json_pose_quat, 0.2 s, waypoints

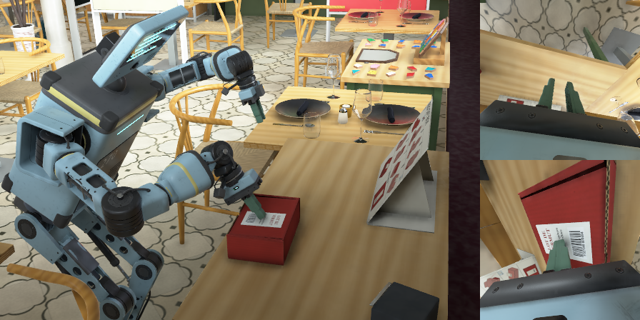R 633 -134 872, 57 3 -82, -82 -5 -57, 0. L 488 363 964, 34 1 -94, -1 100 0, 22. Base. Camera 1055 -1496 1692, -30 86 -42, 95 31 -4
{"right": {"position": [0.633, -0.134, 0.872], "rotation": [0.218, -0.693, 0.655, -0.207], "gripper": 0.000}, "left": {"position": [0.488, 0.363, 0.964], "rotation": [0.173, -0.006, 0.985, 0.002], "gripper": 0.022}, "base": [0.000, 0.000, 0.000]}

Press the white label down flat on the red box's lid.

{"right": {"position": [0.608, -0.136, 0.873], "rotation": [0.217, -0.693, 0.655, -0.207]}}
